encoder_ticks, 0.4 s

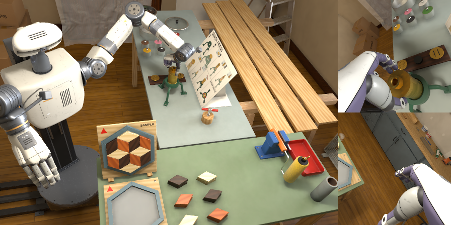R joints 133 42 -87 86 -86 97 -136, 538 -219 1280, 0 0 -100, 100 0 0, 96, tips 15 -12 123, 21 106 124, 4 106 125, -13 107 122, -28 104 102. L joints 24 122 -40 101 103 -108 157, 219 631 998, 0 0 -100, 98 -22 0, 63, tips 14 -8 124, 24 -85 126, 7 -85 126, -10 -40 66, -21 -39 59. Torso joints 616. Base. Camera 1053 -301 2032, -44 50 -75, 68 73 9
3560,2528,1055,3022,1068,3152,497,96,15,-12,123,21,106,124,4,106,125,-13,107,122,-28,104,102,2317,3433,1590,3194,3219,823,3832,63,14,-8,124,24,-85,126,7,-85,126,-10,-40,66,-21,-39,59,616,0,0,2048

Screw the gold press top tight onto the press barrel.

3560,2528,1055,3020,1068,3152,496,96,15,-12,123,21,106,124,4,106,125,-13,107,122,-28,104,102,2252,3445,1609,3147,3297,830,3897,56,15,-8,124,24,-78,126,7,-77,126,-10,-40,66,-21,-39,59,615,0,0,2048
